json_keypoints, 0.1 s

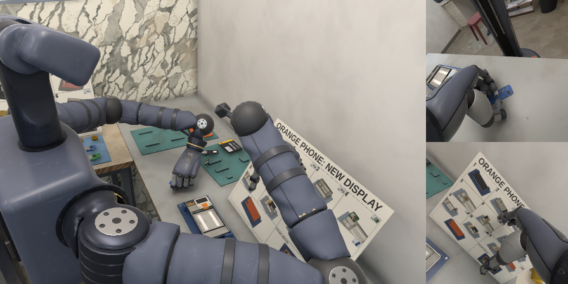R 475 -181 237, 0 0 -100, 100 0 0, 96, tips 15 -12 123, 21 106 124, 4 106 125, -13 107 122, -28 104 102. L 441 164 -5, -7 12 -99, 86 51 0, 10, tips 18 -28 106, 18 -63 108, 6 -43 73, -10 -40 65, -21 -39 59. Base. Camera -48 -591 749, 54 65 -54, 78 -63 2
{"right": {"points": [475.5, -181.1, 357.2, 417.5, -181.1, 237.2, 533.5, -181.1, 237.1], "thumb": [14.9, -12.0, 123.1], "index": [21.1, 105.6, 124.2], "middle": [3.9, 106.3, 125.3], "ring": [-12.6, 106.7, 121.6], "little": [-28.2, 104.4, 102.2]}, "left": {"points": [450.0, 149.9, 114.1, 454.2, 171.8, -4.8, 428.5, 156.7, -4.7], "thumb": [17.8, -28.4, 106.0], "index": [18.1, -63.1, 107.6], "middle": [6.4, -43.3, 73.1], "ring": [-10.0, -40.1, 65.0], "little": [-21.4, -39.5, 58.5]}, "base": [0.0, 0.0, 0.000]}

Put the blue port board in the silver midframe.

{"right": {"points": [475.9, -180.9, 357.1, 417.8, -180.8, 237.2, 533.8, -180.9, 237.1]}, "left": {"points": [450.3, 149.8, 115.0, 450.2, 169.3, -3.8, 432.9, 159.1, -3.8], "thumb": [17.7, -31.4, 105.1], "index": [18.3, -59.9, 106.7], "middle": [6.4, -43.3, 70.0], "ring": [-10.0, -40.1, 62.0], "little": [-20.7, -39.5, 56.0]}, "base": [0.1, 0.0, 0.000]}
